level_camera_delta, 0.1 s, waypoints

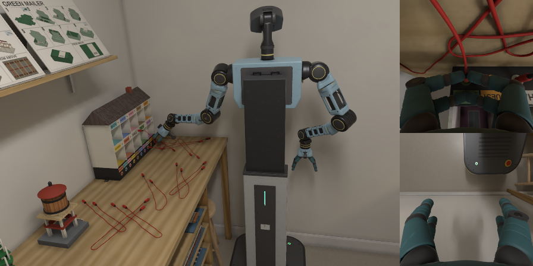R 556 954 1734, 0 100 0, -96 0 26, 112, tips 19 -66 131, 19 66 131, -19 66 131, -19 -66 131. L -366 807 1989, -66 73 19, -28 0 -96, 2, tips 19 8 109, 19 -10 109, -19 -5 107, -19 4 107. Base. Camera 1681, -3 36 93, 100 8 0

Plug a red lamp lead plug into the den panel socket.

R499500499500500500500m500500500r500500500 L496496501506500517499t500485485i500523474m500519479r500482480 B501500500
